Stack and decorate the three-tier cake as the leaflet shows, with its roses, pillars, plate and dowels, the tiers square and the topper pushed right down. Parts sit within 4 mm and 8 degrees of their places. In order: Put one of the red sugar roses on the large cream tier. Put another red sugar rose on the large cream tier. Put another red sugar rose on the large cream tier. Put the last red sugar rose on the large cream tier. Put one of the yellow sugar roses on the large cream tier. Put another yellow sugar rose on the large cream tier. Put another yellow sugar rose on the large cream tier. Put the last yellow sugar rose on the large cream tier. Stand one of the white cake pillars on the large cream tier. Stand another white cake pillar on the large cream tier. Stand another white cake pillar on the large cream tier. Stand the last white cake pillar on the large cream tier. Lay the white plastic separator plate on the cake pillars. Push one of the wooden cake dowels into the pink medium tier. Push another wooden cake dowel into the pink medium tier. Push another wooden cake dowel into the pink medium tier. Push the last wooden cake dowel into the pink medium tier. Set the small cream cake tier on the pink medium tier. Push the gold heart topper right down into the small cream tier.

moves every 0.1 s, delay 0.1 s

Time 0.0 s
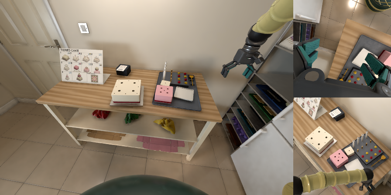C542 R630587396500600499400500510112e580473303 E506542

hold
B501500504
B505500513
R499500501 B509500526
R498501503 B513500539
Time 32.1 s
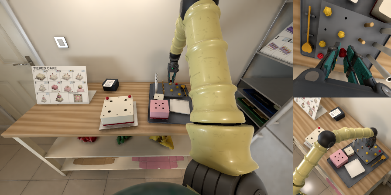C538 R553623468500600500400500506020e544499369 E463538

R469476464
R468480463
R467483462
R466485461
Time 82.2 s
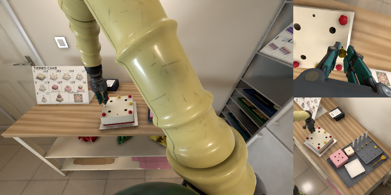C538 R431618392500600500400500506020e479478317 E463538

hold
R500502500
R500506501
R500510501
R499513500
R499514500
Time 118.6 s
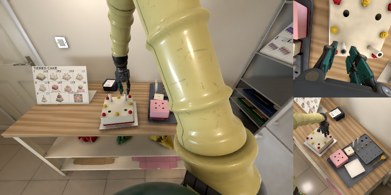C538 R465608411500600500400500506033e499472326 E463538

R527479524500500500503
R535485530
R537490533
R538495534
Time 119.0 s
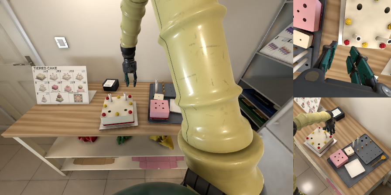C538 R477601422500600500400500506036e506471329 E463538

R538499534
R539501534
R539503534
R538505534
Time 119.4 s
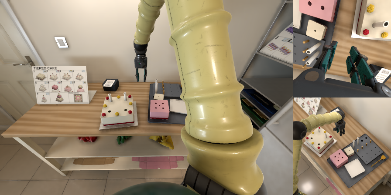C538 R494600437500600500400500506036e516474339 E463538

R538506533
R538508533
R537510533
R535512531
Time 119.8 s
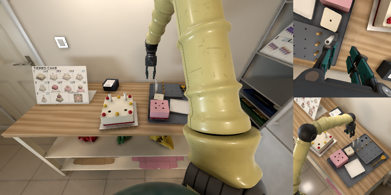C538 R511604452500600499400500506036e526481350 E463538

R531514527
R521514518
R510513508
R502507502
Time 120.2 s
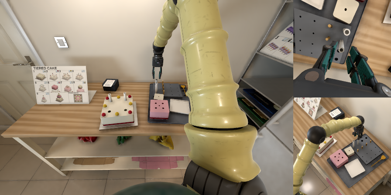C538 R523610462500600499400500506036e533489359 E463538

hold
hold
R500500499
hold
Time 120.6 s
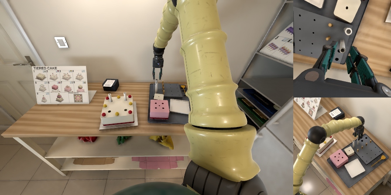C538 R523611462500600500400500506036e533490361 E463538

hold
R499511499
R498524499
R499527500
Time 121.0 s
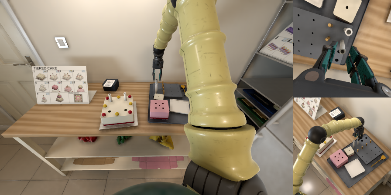C538 R523615462500600500400500506036e533490362 E463538

R500521500
R500511499
hold
hold
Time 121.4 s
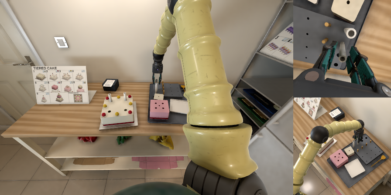C538 R523623462500600500400500506036e532495365 E463538

R500499500500500500464
hold
hold
hold
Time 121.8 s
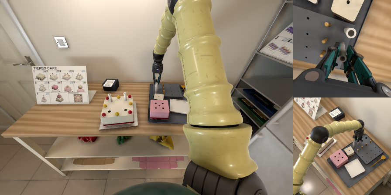C538 R523623462500600500400500506013e533495365 E463538

hold
hold
R499497499
R499486499
R500474499
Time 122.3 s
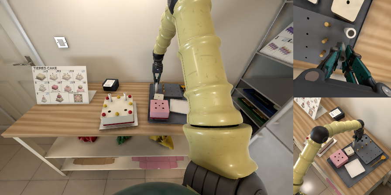C538 R523622462500600500400500506012e533494365 E463538

R500468499
R499470499
R499481500
hold
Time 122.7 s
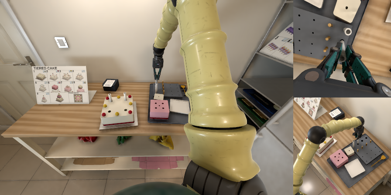C538 R523610462500600500400500506012e533489360 E463538

hold
hold
R499486498
R497471496
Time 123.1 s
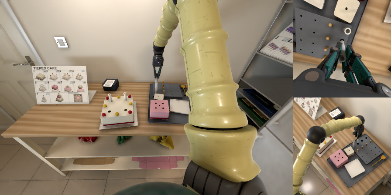C538 R523609462500600500400500506012e533489360 E463538

R493458490
R488453483
R482455475
R477463468
